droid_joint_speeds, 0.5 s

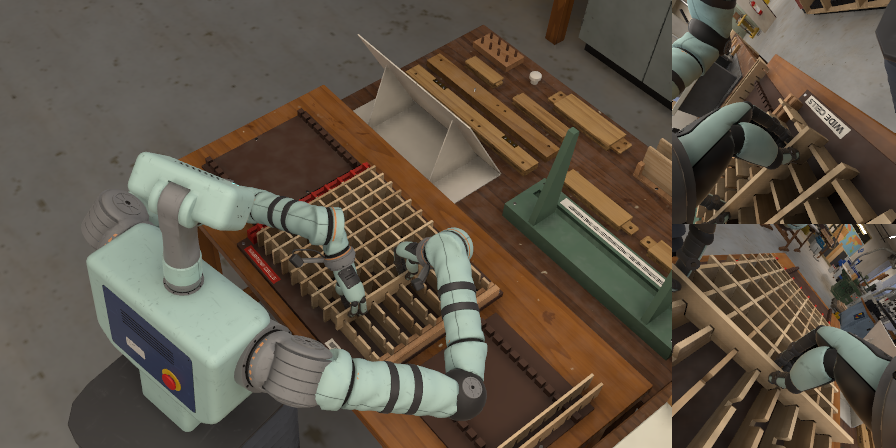R joints 51 55 -37 103 115 -84 -9, 476 -158 70, -1 1 -100, 19 98 0, 1, tips 13 31 104, 18 45 106, 4 46 105. L joints 63 13 -54 105 94 -93 15, 329 -130 69, 1 0 -100, 19 98 0, 1, tips 13 -31 105, 18 -45 105, 3 -45 106. Torso joints 249. Base. Camera -418 -753 1585, 46 41 -78, 66 -75 0

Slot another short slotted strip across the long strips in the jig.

[-0.08, -0.05, -0.02, -0.04, -0.10, 0.06, -0.08, 1.00, 0.000, 0.000, 0.000, 0.000, 0.000, 0.000, 0.000, 0.000, 0.000, -0.10, -0.01, -0.05, -0.04, -0.11, 0.07, -0.10, 1.00, 0.000, 0.000, 0.000, 0.000, 0.000, 0.000, 0.000, 0.000, 0.000, 0.000, 0.000, 0.000, 0.000]
